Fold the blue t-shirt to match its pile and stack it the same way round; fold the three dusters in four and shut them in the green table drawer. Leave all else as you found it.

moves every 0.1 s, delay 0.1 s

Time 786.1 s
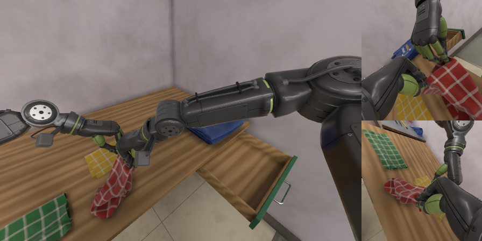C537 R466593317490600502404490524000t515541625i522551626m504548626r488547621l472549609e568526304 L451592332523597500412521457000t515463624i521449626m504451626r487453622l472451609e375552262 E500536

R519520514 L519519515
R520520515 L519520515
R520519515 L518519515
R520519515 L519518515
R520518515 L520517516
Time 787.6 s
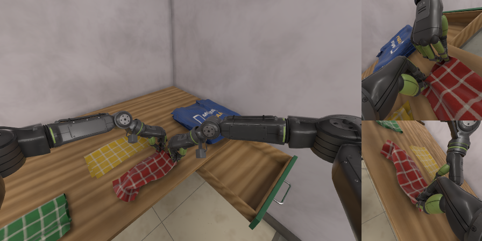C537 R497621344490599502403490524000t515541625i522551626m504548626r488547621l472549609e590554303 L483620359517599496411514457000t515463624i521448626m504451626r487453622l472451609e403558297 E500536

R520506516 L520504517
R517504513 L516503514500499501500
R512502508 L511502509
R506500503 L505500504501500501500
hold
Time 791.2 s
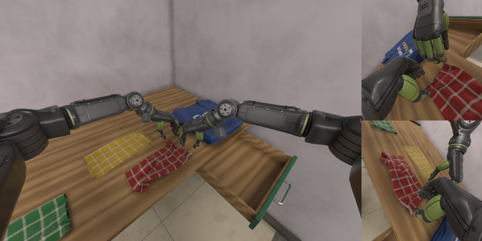C537 R510607351490600502404490524035t515522624i521571625m504572625r487572621l472574609e597551299 L491606366514599495410510457039t515480624i521427625m504427625r487426622l472425610e413551303 E500536

hold
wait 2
B500504499
B501515497
R498499499 B501530493
B502544491
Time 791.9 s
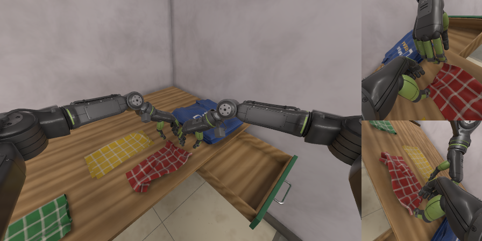C537 R509607351490599502404490524035t515522624i521571625m504572625r487572621l472574609e595551300 L490606366513599495410510457039t515480624i521427625m504427625r487426622l472425610e411551303 E500536

L494500499 B503552489
L499498496 B504555489
B503550490
B501539492
B500524494
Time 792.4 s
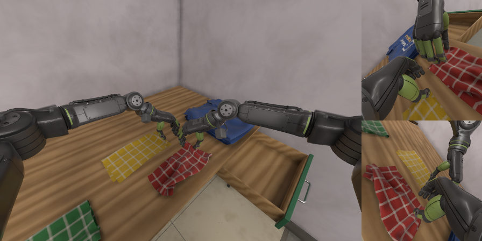C537 R511607349491600502403491524035t515522624i521571625m504572625r487572621l472574609e602551297 L493606365514599495411511456039t515480624i521427625m504427625r487426622l472425610e416550300 E500536

hold
hold
hold
hold
hold
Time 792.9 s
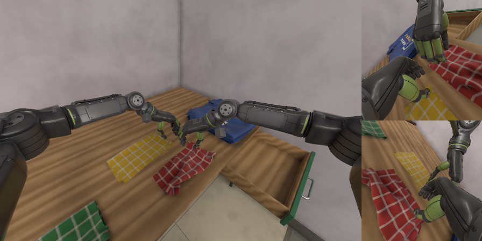C537 R510608351490599502404490524035t515522624i521571625m504572625r487572621l472574609e597552299 L491606366513599495410510457039t515480624i521427625m504427625r487426622l472425610e413551303 E500536

hold
hold
hold
R500499500t500498500i500502500m500502500r500502500l500502500 L500499500t500501500i500499500m500499500r500498500l500498500
R497499499500503500500t500489500i500512500m500512500r500512500l500511500 L495499500t500507500i500493500m500493500r500493500l500492500
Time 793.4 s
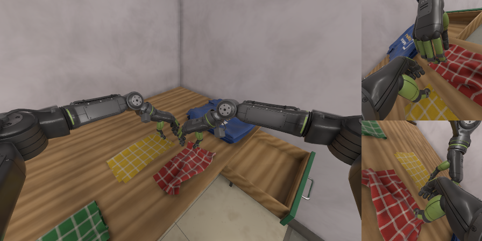C537 R510607351490600502404490524035t515522624i521571625m504572625r487572621l472574609e597551300 L491606366514599495411510457039t515480624i521427625m504427625r487426622l472425610e413551303 E500536

R493499498500507500500 L488499500
R488498499500512500500l500508500 L481499502t500505500
R485498500499515500500 L476498503
R485498499499517500500 L475498504
R485499499499517500500e483473503 L476498504
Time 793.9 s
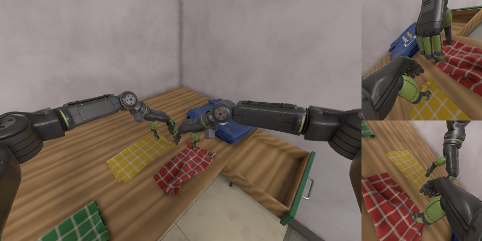C537 R505607352491600503409491539057t515511624i521583625m504583625r487584621l472586610e595547300 L483606368514599495410510457052t515487624i521420625m504420625r487420622l472417610e410553301 E500536

R485498499500517500500e480472503 L477499503
R485499499499517500500e478475503 L477499503
R486499499499517500500 L478499503
R487499499499517500500 L479499503
R487499499499517500500 L481499502
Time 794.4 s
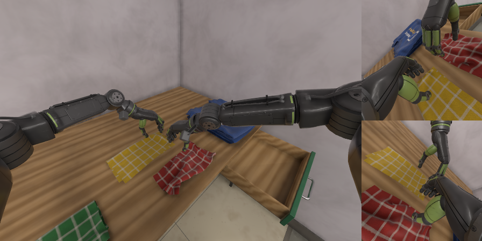C537 R497607352493600505425492566058t515511624i521583625m504584625r487584621l472586610e584533302 L471606370514599495410511457052t515487624i521420625m504420625r487420622l472417610e405555298 E500536

R486499500499517500500 L482498502e497498498
R487498500500517500500 L483499501
R487498500500517500500 L483498501
R488499499500517500500 L485499500
R488499499499517500500 L486499500
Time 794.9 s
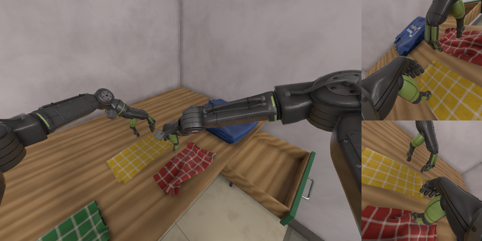C537 R490607352495600506449492585058t515511624i521583625m504584625r487584621l472586610e574531304 L461606372514599495411511457052t515487624i521420625m504420625r487420622l472417610e402555297 E500536

R488499500499516500500e481509506 L487499500
R489500500499516500500 L488499500
R489501500499517500500 L489499500
R489501499499517500500 L489500499500501500500
R489502499499516500500 L489500499
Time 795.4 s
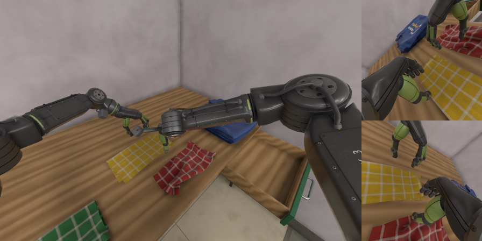C537 R483607352497600505478494597058t515511624i521583625m504584625r487584621l472586610e562533307 L453606372514599495411511457052t515487624i521420625m504420625r487420622l472417610e401556295 E500536

R490503500499516500500 L489501499
R490504500499516501500e476513503 L490501499
R490504499499517501500e477518503 L490501499501501501500
R490505500499517500500e477520502 L490502500
R490506500499516500500e476524502 L491502499
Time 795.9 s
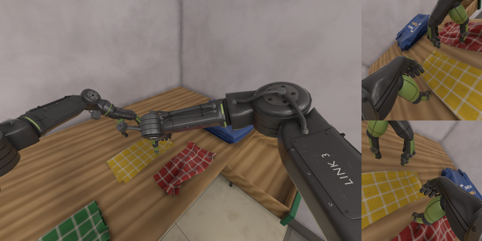C537 R477609352497600504509496600058t515511624i521583625m504584625r487584621l472586610e550538308 L447607373514599496410511458052t515487624i521420625m504420625r487420622l472417610e400557294 E500536

R490506500499516500500e477526501 L492502498
R491506500499516500500e476525499 L493503498
R491507500499516500500e475522496 L493503499
R491507500500517500500e474522494 L494502498500501500500
R491507500500517500500e472524493 L495502497
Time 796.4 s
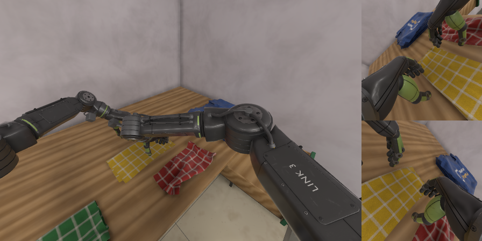C537 R472613353498600502538499592058t515511624i521583625m504584625r487584621l472586610e537550308 L442609373514599496410511458052t515487624i521420625m504420625r487420622l472417610e399558294 E500536

R492507500499516500500e473522490 L496502498501501501500
R494507499499513500500e477517490 L497504498
R496504499500509500500e483512492 L499502498
R498502499 L500499498
R500500499500501500500
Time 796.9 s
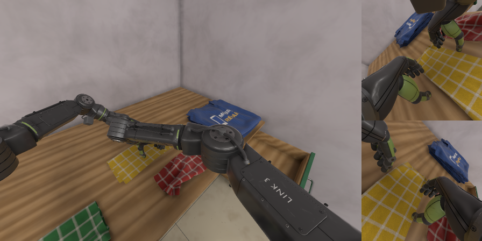C537 R468618353499600501561500579058t515511624i521583625m504584625r487584621l472586610e525561304 L440612372513599496409510460052t515487624i521420625m504420625r487420622l472417610e398560293 E500536

hold
hold
hold
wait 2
R502498499 L502499499
hold
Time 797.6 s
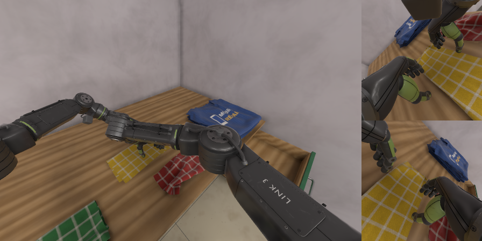C537 R467618353499600501561500579058t515511624i521583625m504584625r487584621l472586610e525561303 L440611372513599496409510460052t515487624i521420625m504420625r487420622l472417610e398559293 E500536

hold
hold
R499504499500498501500
R497509499500495501500
R497513499501494501500e500515500
R498513499501495501500
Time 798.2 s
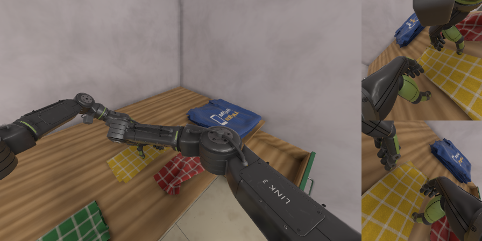C537 R466620353498600501558500582058t515511624i521583625m504584625r487584621l472586610e525562304 L440612372513599496409510460052t515487624i521420625m504420625r487420622l472417610e398559293 E500536

R500511499500497500500
R500508499
R500505498
Re499508498
hold
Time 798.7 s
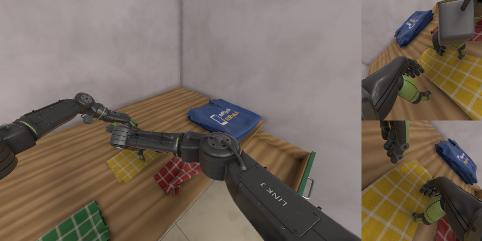C537 R466625353498600501555500584058t515511624i521583625m504584625r487584621l472586610e525567303 L440611372513599496409510460052t515487624i521420625m504420625r487420622l472417610e398559293 E500536

hold
hold
R501500499
R501502499
R501505499
R501505499
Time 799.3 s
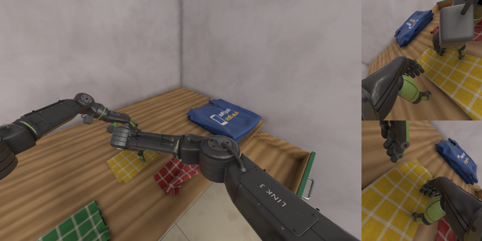C537 R466626353498600501555500584058t515511624i521583625m504583625r487584621l472586610e526569303 L440611372513599496409510460052t515487624i521420625m504420625r487420622l472417610e398559293 E500536

R501504499m500500501
R501504499
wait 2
R501503498t500500501
Rm500501502
hold
R501503498
hold
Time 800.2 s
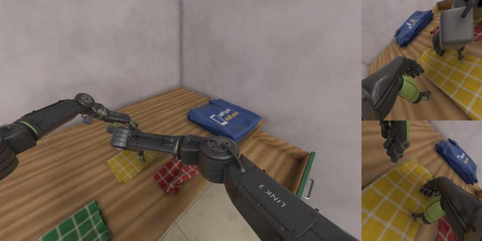C537 R466626353498600502555500584058t515510625i521583625m504583625r487584621l472586610e525569303 L440612372513599496409510460052t515487624i521420625m504420625r487420622l472417610e398559294 E500536

Rm500502501
hold
Rt500503499i500495500m500495500r500495500l500496500
R501503499
Rt500504500i500495500r500495500
Rt500505500i500495500m500495500r500495500l500497499
Ri500495500m500495500r500495500l500497500
Rt500505500i500495500r500495500l500496500
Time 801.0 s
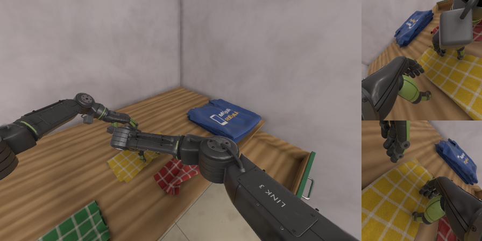C537 R466626353498600502555500584050t515513624i521577625m504579625r487578621l472581609e525569303 L440611372513599496409510460052t515487624i521420625m504420625r487420622l472417610e398559294 E500536

Rt500505500i500495500m500496500r500495500l500495500
Ri500496500m500496500r500495500
Rt500505500i500495500m500496501r500495500l500496500
Rt500505500i500495500m500496501r500495500l500495500
Rt500506500i500495500m500496501r500495500l500495500
